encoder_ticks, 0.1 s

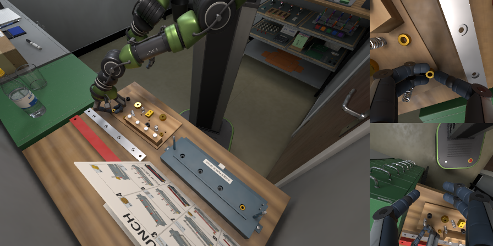R joints 1 -52 134 -41 -82 -88, 147 -295 103, 0 0 -100, -5 100 0, 42, tips 0 -30 146, 12 29 147, -12 29 146. L joints -63 35 34 -12 -31 -161, 378 -332 9, 0 0 -100, 61 -79 0, 7, tips 0 13 130, 12 -11 132, -12 -11 131. Torso joints 767. Base. Camera 733 97 604, -55 -17 -82, -33 95 2
2058,1458,3577,1585,1116,1047,42,0,-30,146,12,29,147,-12,29,146,1335,2452,2440,1907,1697,212,7,0,13,130,12,-11,132,-12,-11,131,767,0,0,2048

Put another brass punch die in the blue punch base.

2058,1458,3577,1585,1116,1047,42,0,-30,146,12,29,147,-12,29,146,1335,2452,2438,1907,1698,212,7,0,13,129,12,-11,130,-12,-11,130,767,0,0,2048
